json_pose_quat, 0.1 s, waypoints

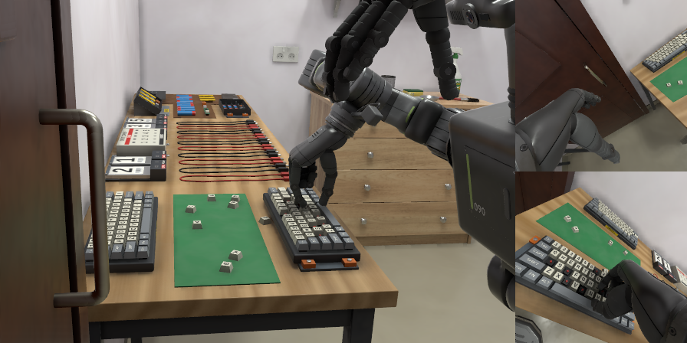R 411 -121 52, -9 1 -100, 99 -7 -10, 11, tips 15 28 124, 15 65 125, 7 44 74, -10 40 66, -22 40 59. L 462 299 320, 0 0 -100, -100 0 0, 96, tips 15 12 123, 21 -106 124, 4 -106 125, -13 -107 122, -28 -104 102. Base. Camera 678 793 387, -17 -94 -29, -99 16 4
{"right": {"position": [0.411, -0.121, 0.052], "rotation": [0.035, -0.729, -0.682, 0.032], "gripper": 0.011, "thumb": [0.015, 0.028, 0.124], "index": [0.015, 0.065, 0.125], "middle": [0.007, 0.044, 0.074], "ring": [-0.010, 0.040, 0.066], "little": [-0.022, 0.040, 0.059]}, "left": {"position": [0.462, 0.299, 0.320], "rotation": [0.001, 0.707, -0.707, 0.000], "gripper": 0.096, "thumb": [0.015, 0.012, 0.123], "index": [0.021, -0.106, 0.124], "middle": [0.004, -0.106, 0.125], "ring": [-0.013, -0.107, 0.122], "little": [-0.028, -0.104, 0.102]}, "base": [0.000, 0.000, 0.000]}

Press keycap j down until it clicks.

{"right": {"position": [0.409, -0.122, 0.036], "rotation": [0.032, -0.730, -0.682, 0.030], "gripper": 0.012, "thumb": [0.015, 0.027, 0.125], "little": [-0.021, 0.039, 0.060]}}
